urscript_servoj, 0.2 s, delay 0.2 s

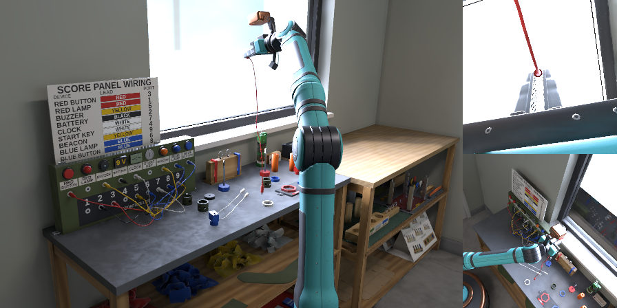R joints 35 7 56 46 61 -43, 757 -320 1432, 94 11 -33, -11 99 0, 11. Camera -524 739 1508, 76 -58 -28, -61 -80 1
servoj([0.6148, 0.1293, 0.9771, 0.7996, 1.0647, -0.7458])
rq_move(230)

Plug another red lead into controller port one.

servoj([0.4861, 0.0393, 0.9693, 0.6892, 1.0637, -0.6014])
rq_move(255)
